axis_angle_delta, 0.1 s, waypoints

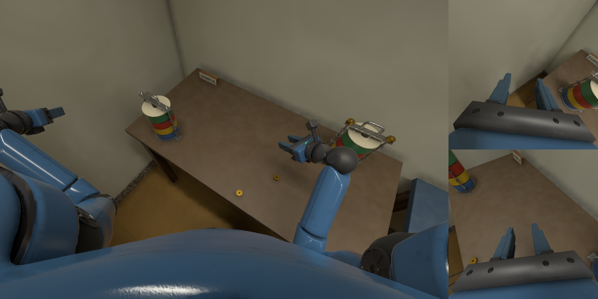R 483 -202 951, 64 40 -65, 59 -80 9, 36. L 483 644 1044, 77 21 -60, 26 -96 0, 50. Base. Camera 96 5 1537, 50 4 -87, 7 -100 0

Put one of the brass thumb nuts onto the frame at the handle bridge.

right position: -0.1 -0.6 -0.2; rotation: -0.60 0.58 -0.54 0.8
left position: 0.0 0.1 0.0; rotation: 0.67 0.74 0.11 0.1
base: 0.0 0.0 0.0
